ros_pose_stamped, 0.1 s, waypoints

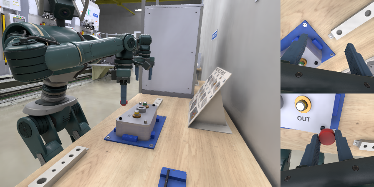R 425 -156 160, 0 0 -100, 35 -94 0, 28. L 407 197 194, 1 -1 -100, 77 64 0, 70. Base. Camera 655 -733 338, -27 93 -24, 96 28 3
right_pose: {position: {x: 0.4251, y: -0.1558, z: 0.1599}, orientation: {x: 0.984, y: 0.177, z: -0.001, w: 0.002}}
right_gripper: {position: 0.0282}
left_pose: {position: {x: 0.4067, y: 0.1965, z: 0.1942}, orientation: {x: 0.423, y: 0.906, z: -0.002, w: 0.005}}
left_gripper: {position: 0.0703}
base: {forward: 0.0000, left: 0.0000, turn_left: 0.000}

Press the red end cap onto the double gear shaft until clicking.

right_pose: {position: {x: 0.4500, y: -0.0735, z: 0.1760}, orientation: {x: 0.947, y: 0.322, z: 0.000, w: 0.001}}
right_gripper: {position: 0.0000}
left_pose: {position: {x: 0.4067, y: 0.1965, z: 0.1943}, orientation: {x: 0.422, y: 0.907, z: -0.003, w: 0.000}}
base: {forward: 0.0001, left: -0.0007, turn_left: -0.001}
